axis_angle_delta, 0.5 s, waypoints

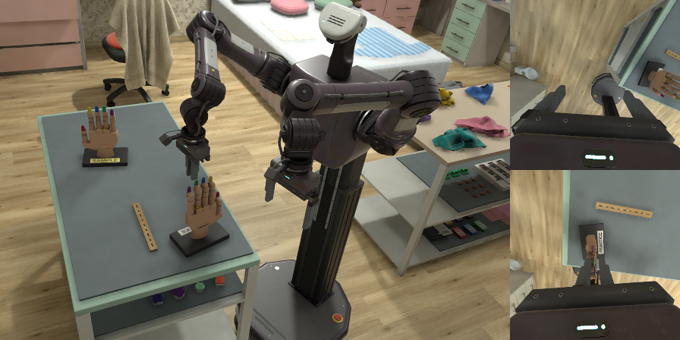R 500 -145 1121, 0 0 -100, -9 -100 0, 14. L 527 246 1266, 0 0 -100, 0 -100 0, 110. Base. Camera 1215 741 1978, -60 -54 -59, -71 69 10

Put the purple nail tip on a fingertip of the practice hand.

right position: -3.8 -0.8 3.0; rotation: -0.74 0.65 0.17 0.3
left position: -0.1 -0.1 0.1; rotation: 0.30 -0.95 0.08 0.1
base: 0.0 0.0 0.0
